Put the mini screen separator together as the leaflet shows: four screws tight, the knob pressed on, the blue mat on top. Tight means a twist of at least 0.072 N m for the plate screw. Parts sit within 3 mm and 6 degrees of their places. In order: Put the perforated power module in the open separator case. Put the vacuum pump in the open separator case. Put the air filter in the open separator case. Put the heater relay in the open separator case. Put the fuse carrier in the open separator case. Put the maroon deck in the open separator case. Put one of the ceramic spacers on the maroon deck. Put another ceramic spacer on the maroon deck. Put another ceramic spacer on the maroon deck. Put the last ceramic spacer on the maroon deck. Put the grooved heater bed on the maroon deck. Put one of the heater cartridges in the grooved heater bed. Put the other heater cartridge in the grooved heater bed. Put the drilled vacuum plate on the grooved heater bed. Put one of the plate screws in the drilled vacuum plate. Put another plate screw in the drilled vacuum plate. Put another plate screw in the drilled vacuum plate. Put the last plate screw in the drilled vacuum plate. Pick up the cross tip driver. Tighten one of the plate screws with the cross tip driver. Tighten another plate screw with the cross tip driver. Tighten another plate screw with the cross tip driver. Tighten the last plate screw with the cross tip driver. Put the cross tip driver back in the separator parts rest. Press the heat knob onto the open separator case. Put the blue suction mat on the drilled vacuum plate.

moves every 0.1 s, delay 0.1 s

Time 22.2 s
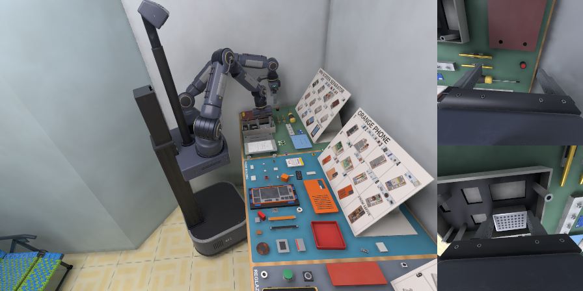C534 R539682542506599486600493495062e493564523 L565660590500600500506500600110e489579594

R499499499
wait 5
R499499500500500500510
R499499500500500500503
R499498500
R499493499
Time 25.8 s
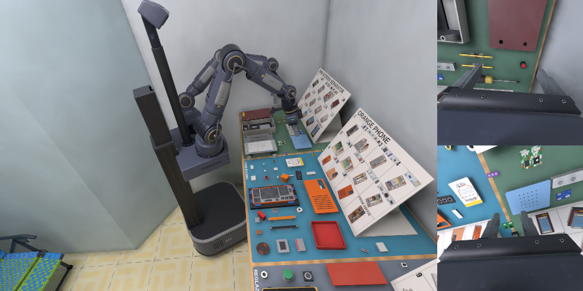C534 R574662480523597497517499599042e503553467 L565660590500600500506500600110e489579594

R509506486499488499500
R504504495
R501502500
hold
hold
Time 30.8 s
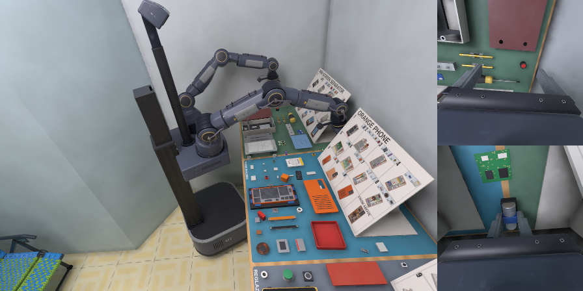C534 R626684473524597499506500600027e539595470 L565660590500600500506500600110e489579594

R494482500
R491465501
R487453501
R483450501
R478456501
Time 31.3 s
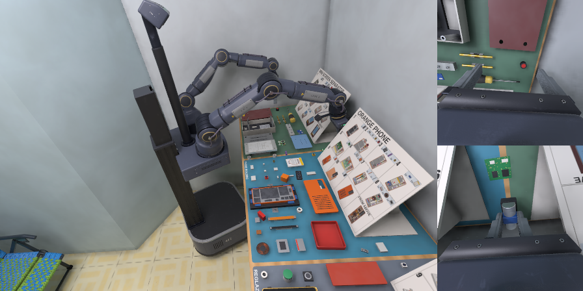C534 R621667473524597499506500600027e533582469 L565660590500600500506500600110e489579594

R466469502
R454485503
R444494507
R439498512
R440499523
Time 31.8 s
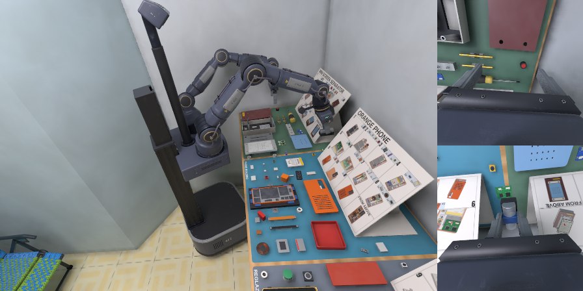C534 R598659476524597499506500600027e516562467 L565660590500600500506500600110e489579594

R443499534
R452499544
R457499550
R460499553
R461499553500499500500
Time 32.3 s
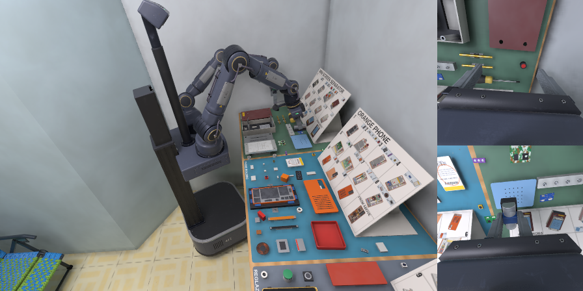C534 R574659499524597499507500600027e503552475 L565660590500600500506500600110e490579594

R461499553
R460499553
R461499553
R460500554
R462499553
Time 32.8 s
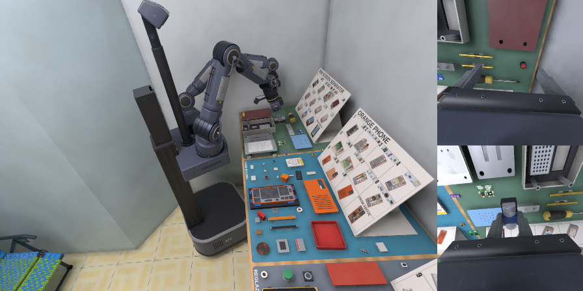C534 R554659527524597499506500600027e496550488 L565660590500600500506500600110e489579594

R461499552
R463500551e490504529
R466502547
R477511535
R490521520
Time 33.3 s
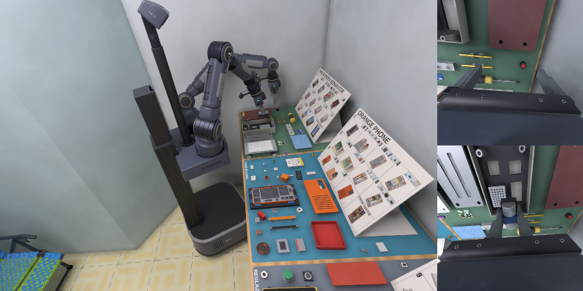C534 R538660551524597498506500600027e490552503 L565660590500600500506500600110e489579594

R502535508
R508543502
R509536499
R506522498
R502509498
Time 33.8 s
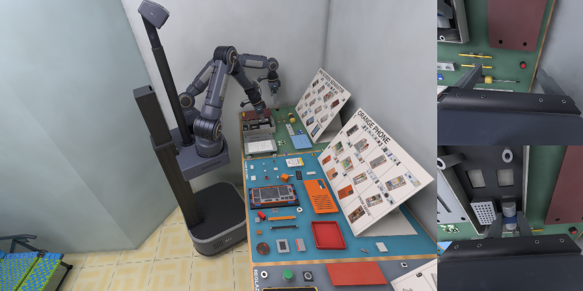C534 R540677554524597499506500600027e496559514 L565660590500600500506500600110e489579594

R500502499
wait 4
R500499499
hold
hold
R499499499
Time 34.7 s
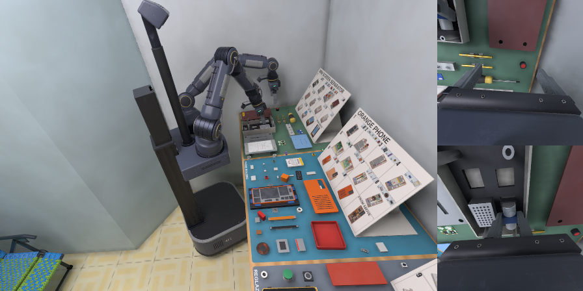C534 R541679553524597499506500600027e497560515 L565660590500600500506500600110e489579594

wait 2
R499500499
R499501499
R499502499
R499503500
R499503500
R500503499
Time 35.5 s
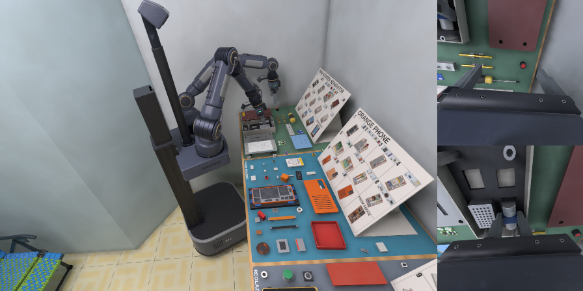C534 R541680553524597499506500600027e497561516 L565660590500600500506500600110e489579594

R500503499
R499503499
hold
R499499499
hold
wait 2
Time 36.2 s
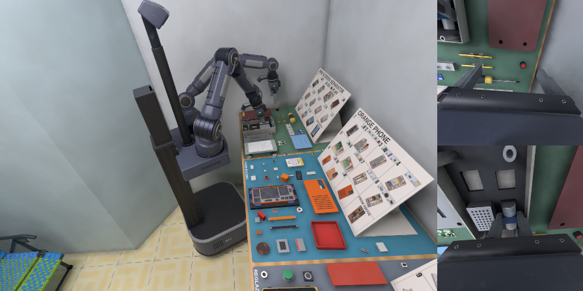C534 R541681553524597499506500600027e497562517 L565660590500600500506500600110e489579594

hold
hold
R499499500500500500510
R499499500500500500505
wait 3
R500494499
R500487499
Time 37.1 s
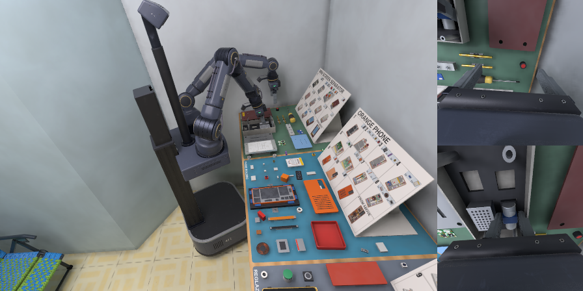C534 R541681553524597499506500600032e497561516 L565660590500600500506500600110e489579594

R499477498
R499469495
R501470484500498501500
R502481469500496502500
R504491453499495502500
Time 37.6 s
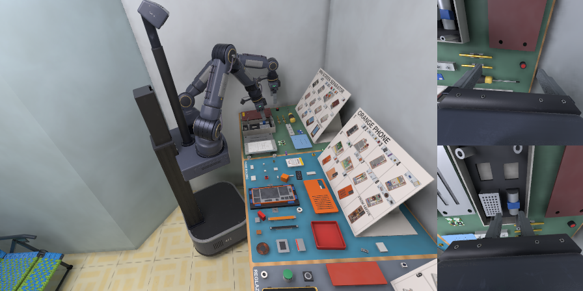C534 R541669549523597499504500600032e495555508 L565660590500600500506500600110e489579594

R504496443499494503500
R504498436500493504500
R505498435500493504500
R505498435499493503500
R504498435499493503500
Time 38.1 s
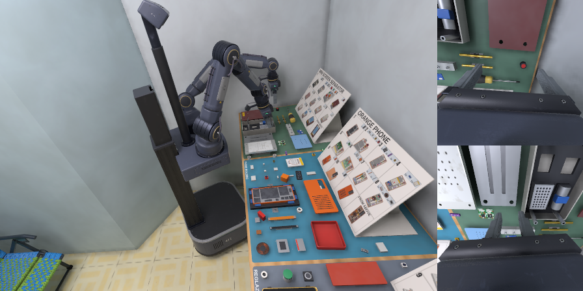C534 R544667516517599502491500600032e497549480 L565660590500600500506500600110e489579594

R504498434499493504500
R504498434499493504500
R504498437499493503500
R504498436499493503500
R503498436498493504500
